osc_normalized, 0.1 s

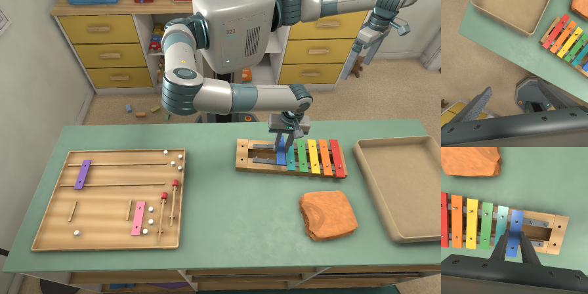R 549 -35 862, 0 0 -100, -48 -88 0, 29. L 431 334 1026, 1 0 -100, 24 -97 0, 128. Base. Camera 960 -454 1658, -53 22 -82, 40 92 -1

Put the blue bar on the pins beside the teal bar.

[-0.003, -0.010, -0.001, 0.000, 0.000, 0.000, 0.67, 0.000, 0.000, 0.000, 0.000, 0.000, 0.000, -1.00, 0.000, 0.000, 0.000]
